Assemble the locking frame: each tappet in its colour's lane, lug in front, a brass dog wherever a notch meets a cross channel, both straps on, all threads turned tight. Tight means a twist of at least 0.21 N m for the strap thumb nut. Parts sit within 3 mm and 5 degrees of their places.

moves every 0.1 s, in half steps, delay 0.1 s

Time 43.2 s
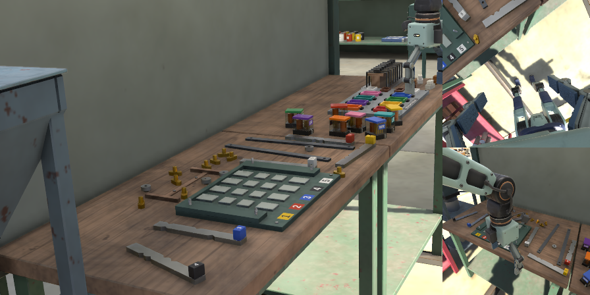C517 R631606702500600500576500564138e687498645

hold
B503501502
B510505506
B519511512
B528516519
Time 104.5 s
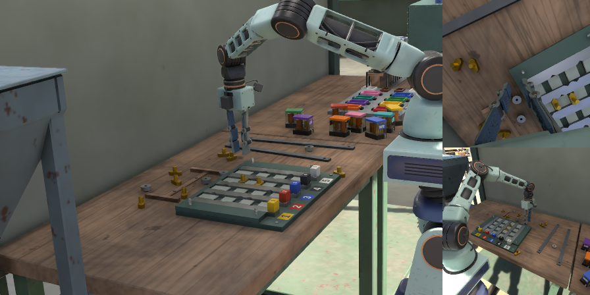C517 R501649742503600502573499431030e537549667

R476502608
R476506600498498504500
R481514581
R486524563500500504500
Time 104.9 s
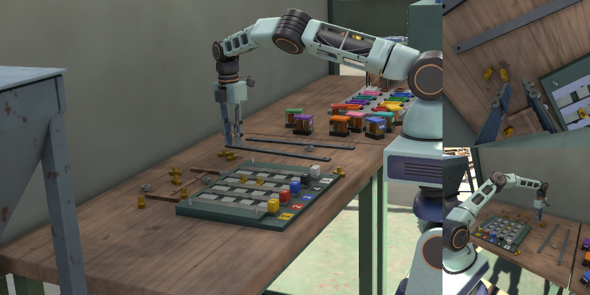C517 R497650762502600501573499432030e540559685

R490528535
R495526514
R496514502
R498504500
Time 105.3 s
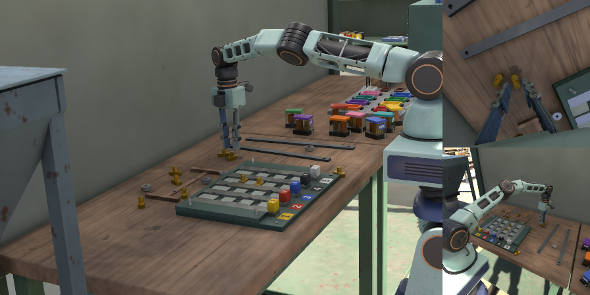C517 R496655768501600500573500432030e543569696

hold
hold
hold
hold
R498512500
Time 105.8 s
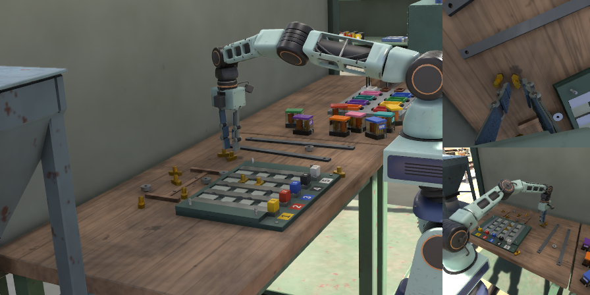C517 R495655768500600501573500432030e543569696

R498524502500500500491
R500526502
R500520500
R500510500
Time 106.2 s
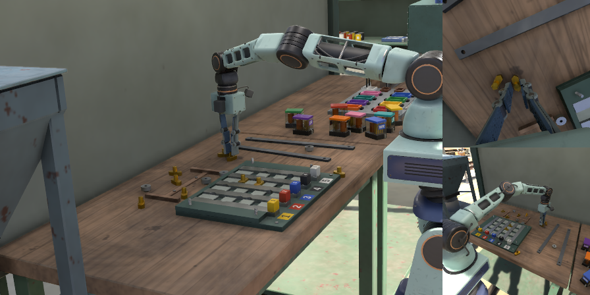C517 R495660769500600501573500432021e543571696

hold
hold
R500500500500500500479
hold
hold
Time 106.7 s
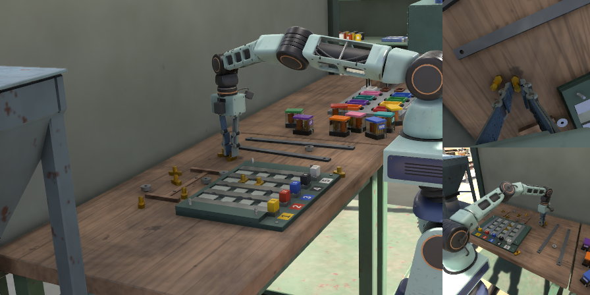C517 R495661769500600501573500432021e543572696

hold
hold
hold
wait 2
R500480500
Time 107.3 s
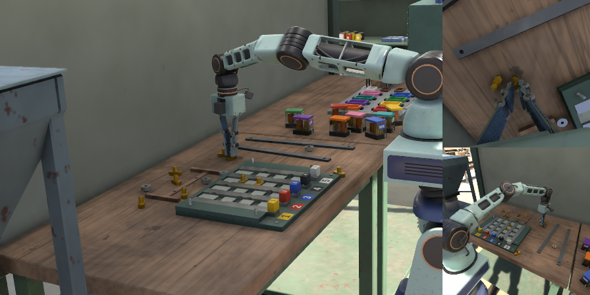C517 R495661769500600501573500432012e543572696

R502458496
R509436477500498500500e490448463
R519430453502494498500
R531448422504492496500
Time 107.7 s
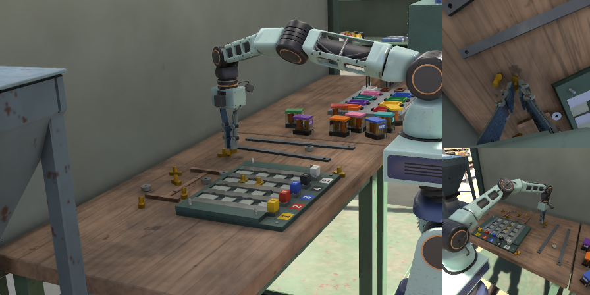C517 R496653767500600501574501433012e542566693

R542476397504490494500
R549494387504488494500
R549500387504488494500e503436388
R548500389504488494500e512446393
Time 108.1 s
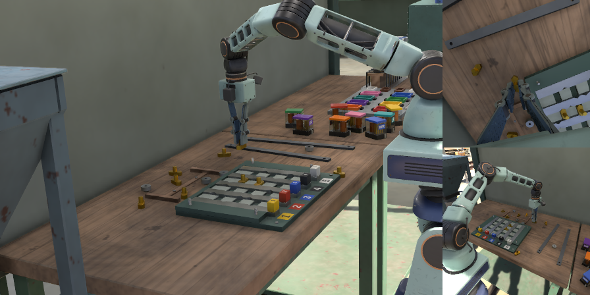C517 R504646747502600505579502438012e539546669

R548500389504488494500
R548502389504488494500
R544504395504490494500
R537512414504492496500
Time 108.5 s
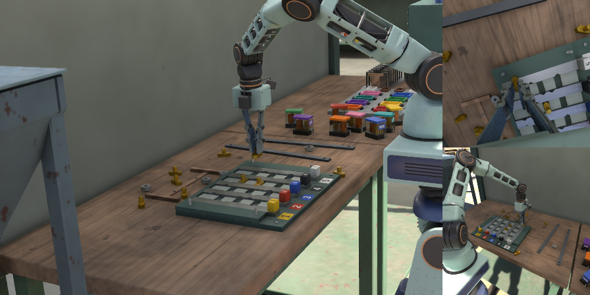C517 R515646722504600509584501446012e544533646

R528522434502494496500
R518528459
R507528482
R502518496
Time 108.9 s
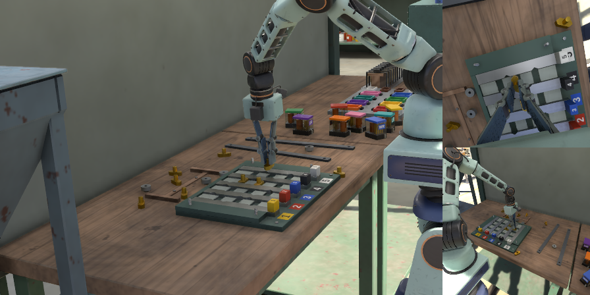C517 R521650707506599511586501450012e549529635

hold
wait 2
R500498500500498500500
R500500500500500500500
R500502498
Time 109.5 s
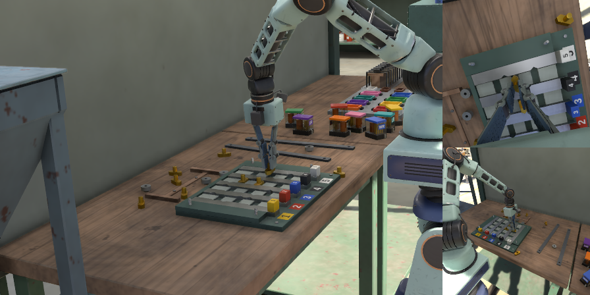C517 R522652707506599511587500450012e548530636

R498506498500504500500e494510492
R498510498
R500510498
R500506498
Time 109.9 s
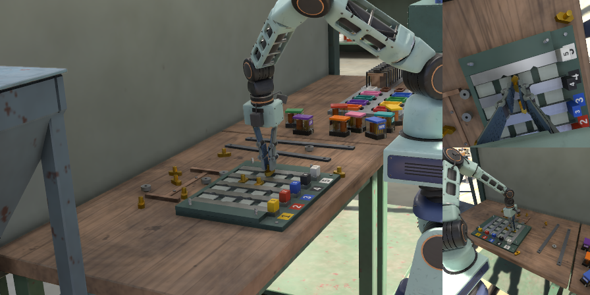C517 R521653706506599510586500448012e547531635

R500504498492500504500
R500506502483500511500
R502510504483500511500
R500512504
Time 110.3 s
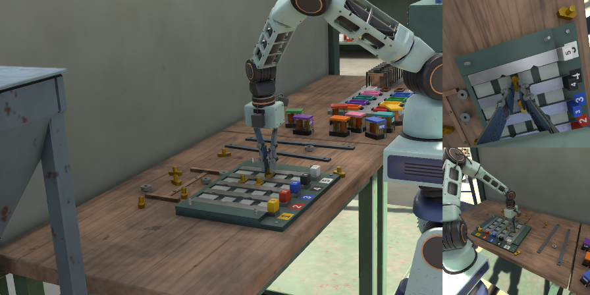C517 R521655706503600504586500448012e547530640

R500512500498500500510
hold
hold
hold
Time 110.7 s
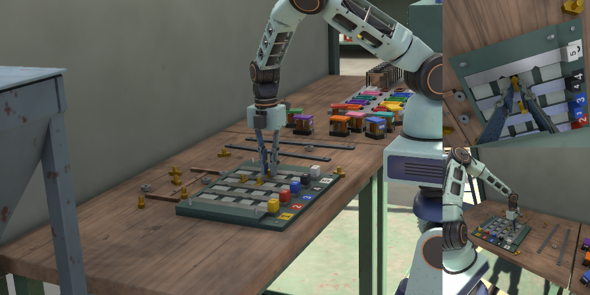C517 R522657707500600500586500448021e547530644

hold
hold
R500482502
R496466508502498500500
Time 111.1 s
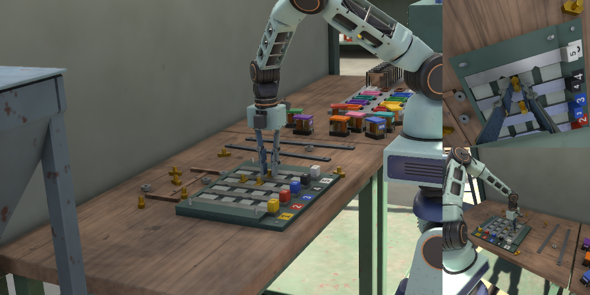C517 R522657707501600500586500448022e547530644

R484462535502488500500
R472468566502474498508
R461482590504458498500
R456494599506444498500
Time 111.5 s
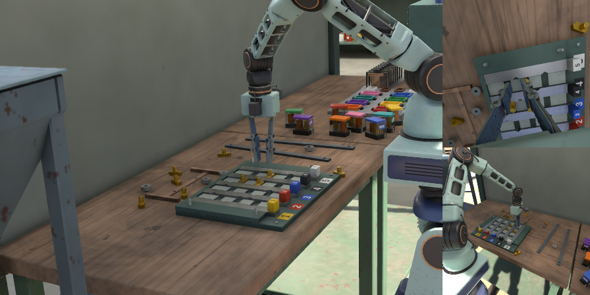C517 R517649717501600502592500461029e548529648

R454500603508438500500e480538569
R454502607508436502500e484540571
R454500605508438502500
R454500605508438502500
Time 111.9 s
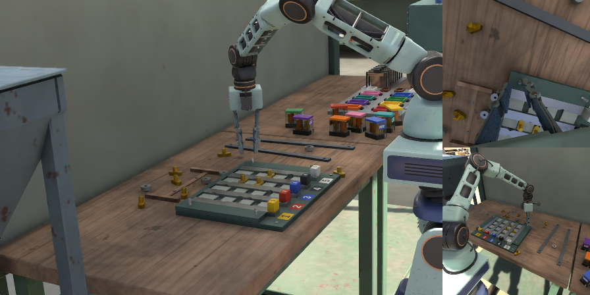C517 R507649740500600507600499507030e543537663

R454500605508436504500
R454500605506438506500
R454500601506440506500
R455504595506444508500
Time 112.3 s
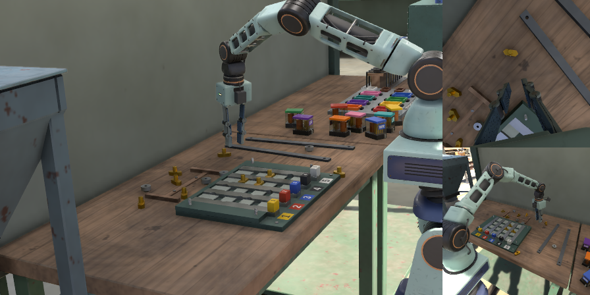C517 R497649763495599511586499552030e544547682

R465512578504456506500
R473520560504472504500
R482526535502486504500
R491526515
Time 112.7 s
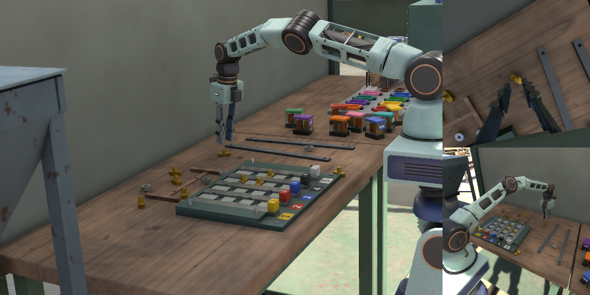C517 R490652778490599511567499574030e547562700

R496516504
R498504500502500502500
hold
hold
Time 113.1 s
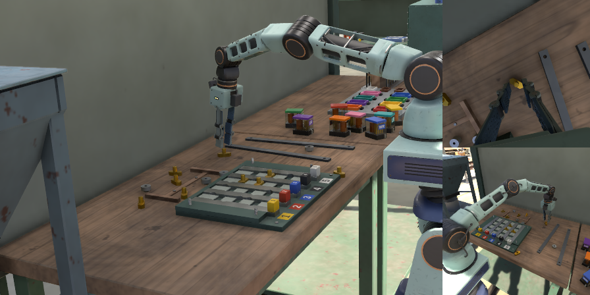C517 R490655779489599511566499575030e548566702

R498514500
R498526500500500500491
R500526500
R500518500
